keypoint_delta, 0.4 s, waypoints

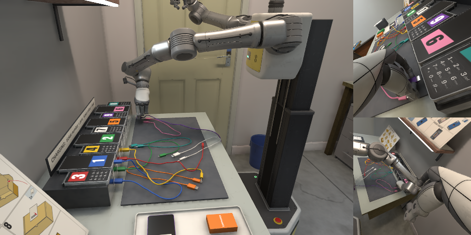R 22 -32 1288, 13 98 -12, -71 0 -70, 12, tips 16 31 122, 18 71 124, 7 47 80, -11 44 71. L -183 462 1009, -7 100 -4, -19 2 98, 2, tips 18 -38 122, 21 -64 123, 7 -48 68, -11 -47 60. Base. Camera 487, 0 41 91, 100 0 0

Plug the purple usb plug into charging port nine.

R500500500496500497502500503t500499500i500500500m500500500r500500500 L493500498501500496499500505t503477490i501521488m500500500r500501500 B500500500
